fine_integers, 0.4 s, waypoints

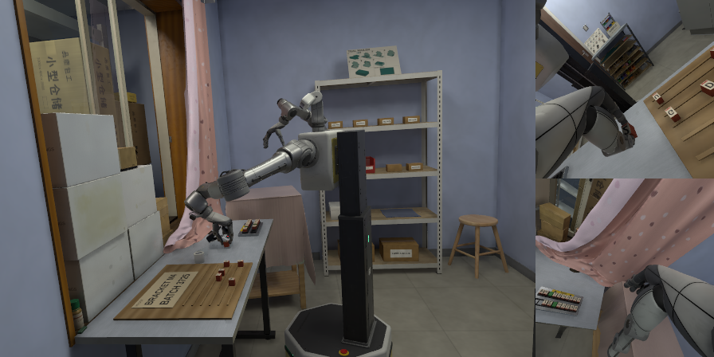R 407 -240 484, 0 0 -100, 100 0 0, 104, tips 9 -10 133, 25 112 135, 7 113 135, -11 113 131. L 390 405 94, -7 -12 -99, 94 33 -10, 8, tips 16 -33 134, 17 -66 135, 7 -48 68, -12 -47 60. Base. Camera -474 1725 598, 43 -89 -14, -90 -42 -7
40663,-23989,48369,22213,22209,-51,10370,876,-998,13307,2489,11226,13491,652,11269,13534,-1138,11309,13134,39002,40532,9357,17942,25475,-2185,818,1564,-3280,13407,1674,-6609,13505,699,-4825,6773,-1159,-4699,5996,0,0,0

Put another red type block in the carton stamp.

40679,-24034,48351,22223,22223,-31,10370,877,-993,13308,2491,11221,13493,655,11266,13535,-1140,11305,13136,41937,24638,9318,17709,25330,-3357,0,1764,-5273,12796,1978,-4788,12848,693,-4805,6748,-1162,-4706,5998,13,-5,-2
